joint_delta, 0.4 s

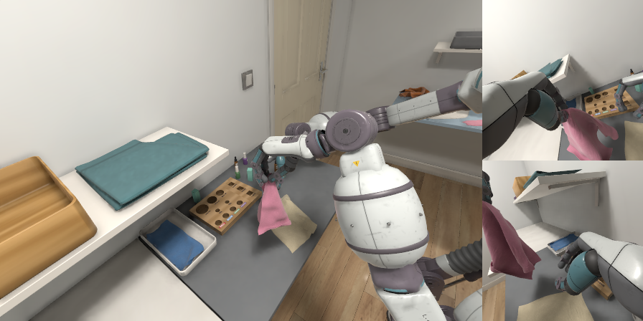R joints 61 42 -45 99 77 -43 27, 746 -61 164, -12 68 -72, 95 28 10, 23, tips 21 36 153, 30 80 155, 6 80 155. L joints 61 24 -23 125 20 -96 28, 718 122 357, 31 -4 -95, -94 13 -31, 0, tips 22 -51 151, 29 -69 153, 6 -68 152. Torso joints 483. Base. Camera 625 607 755, 28 -78 -57, -96 -28 -9

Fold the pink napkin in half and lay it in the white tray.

R440501542570385549714508t500497500i500504500m500504500 L503493492502470482521500t501492497i500508497m500500500 B500500500
